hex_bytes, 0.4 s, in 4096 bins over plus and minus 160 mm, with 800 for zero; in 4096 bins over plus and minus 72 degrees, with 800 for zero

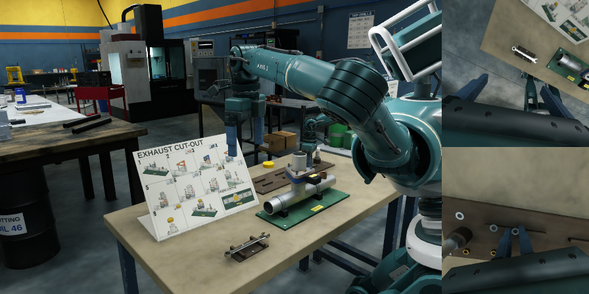R 408 534 1442, 0 100 0, -49 0 -87, 15. L 56 219 751, 0 100 0, 60 0 80, 110. Base. Camera 554, -1 28 96, 100 4 0

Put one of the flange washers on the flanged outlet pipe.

7FE80B7FF8047FE803E39800800800800800800000800800800
